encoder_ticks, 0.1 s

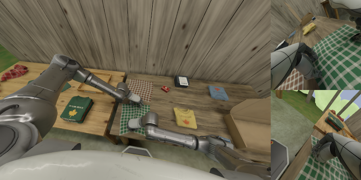R joints 22 28 -76 122 30 -60 -3, 311 56 16, -1 0 -100, 0 100 0, 0, tips 19 53 130, 26 61 135, 6 57 134, -11 54 132. L joints 70 42 -113 104 67 -12 -5, 509 64 19, 0 0 -100, 0 100 0, 43, tips 14 -21 134, 25 -81 135, 7 -81 135, -11 -81 131. Torso joints 841. Base. Head 9 52. Camera 130 12 733, 61 9 -79, 15 -99 0
2302,2363,1180,3434,2386,1362,2012,0,19,53,130,26,61,135,6,57,134,-11,54,132,2847,2531,763,3236,2812,1917,1987,43,14,-21,134,25,-81,135,7,-81,135,-11,-81,131,841,0,0,2048,2146,2635

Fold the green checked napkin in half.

2301,2362,1179,3432,2384,1363,2012,0,22,79,114,21,38,124,6,48,129,-11,54,132,2845,2532,764,3235,2811,1916,1988,43,14,-21,134,25,-81,135,7,-81,135,-11,-82,131,841,0,0,2048,2146,2635
